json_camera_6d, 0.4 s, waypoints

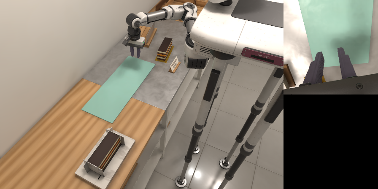R -37 -241 1348, 3 67 74, -93 -26 27, 28. Base. Camera 984, -2 -67 -74
{"arm": {"position": [-0.037, -0.241, 1.348], "rotation": [-0.368, 0.696, -0.616, -0.929, -0.256, 0.266], "gripper": 0.028}, "base": [0.000, 0.000, 0.000]}

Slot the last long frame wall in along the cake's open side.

{"arm": {"position": [0.002, -0.355, 1.445], "rotation": [-0.346, 0.702, -0.623, -0.938, -0.237, 0.253], "gripper": 0.028}, "base": [0.000, 0.000, 0.000]}
